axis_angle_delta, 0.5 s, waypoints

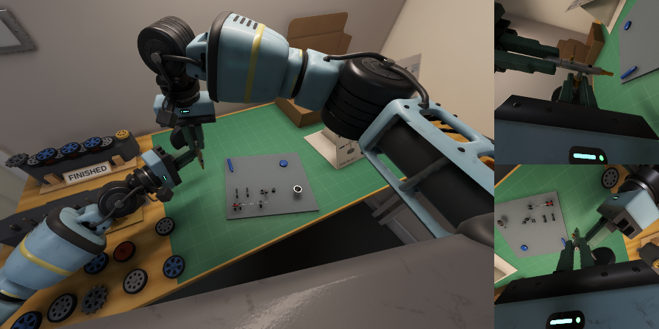R 520 40 1025, -1 0 -100, 4 100 0, 13. L 548 52 978, 57 -82 0, 0 0 -100, 13. Base. Head -11 50. Camera 173 -15 1343, 62 -13 -77, -20 -98 0

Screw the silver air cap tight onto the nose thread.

right position: 0.0 -0.1 0.1; rotation: -0.01 0.00 -1.00 62.2; gripper: 1.0
left position: -0.2 -0.1 0.3; rotation: -0.13 -0.99 -0.09 0.8; gripper: 0.0
base: 0.0 0.0 0.0
head: 0.1 0.0
